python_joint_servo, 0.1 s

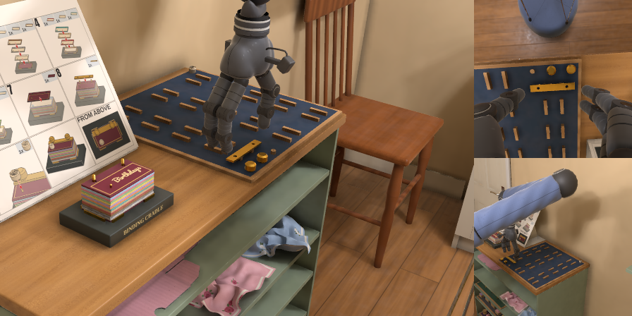R joints 118 32 -117 129 -67 10 113, 579 -114 861, 0 0 -100, 32 95 0, 104, tips 0 -64 177, 15 62 178, -15 63 178. Torso joints 562. Camera 264 880 1346, 27 -84 -46, -94 -34 7
arm.servo_j([2.051, 0.563, -2.045, 2.259, -1.163, 0.180, 1.966])
arm.gripper.move(0.104)
arm.move_thumb(0.000, -0.064, 0.177)
arm.move_index(0.015, 0.062, 0.178)
arm.move_middle(-0.015, 0.063, 0.178)
torso.move(0.562)

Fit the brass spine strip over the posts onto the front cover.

arm.servo_j([2.032, 0.564, -2.053, 2.256, -1.159, 0.158, 1.960])
